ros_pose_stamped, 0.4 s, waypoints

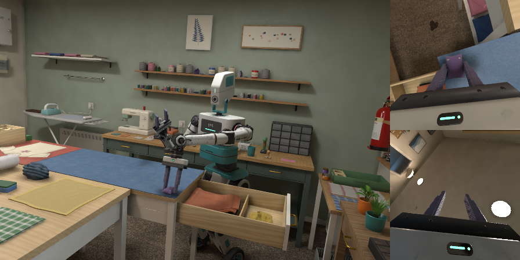R 504 -107 500, 49 57 66, -85 12 52, 60. L 705 295 164, 27 15 -95, 37 -93 -5, 52. Base. Camera 1539 1365 724, -66 -73 -17, -75 66 8
right_pose: {position: {x: 0.5045, y: -0.1071, z: 0.5002}, orientation: {x: -0.019, y: 0.409, z: 0.663, w: 0.627}}
right_gripper: {position: 0.0605}
left_pose: {position: {x: 0.7054, y: 0.2953, z: 0.1643}, orientation: {x: -0.971, y: -0.180, z: -0.149, w: 0.052}}
left_gripper: {position: 0.0521}
base: {forward: 0.0000, left: 0.0000, turn_left: 0.000}

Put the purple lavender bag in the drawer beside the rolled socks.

right_pose: {position: {x: 0.5045, y: -0.1071, z: 0.5002}, orientation: {x: -0.018, y: 0.411, z: 0.667, w: 0.621}}
left_pose: {position: {x: 0.7053, y: 0.2952, z: 0.1643}, orientation: {x: -0.971, y: -0.182, z: -0.147, w: 0.048}}
left_gripper: {position: 0.0447}
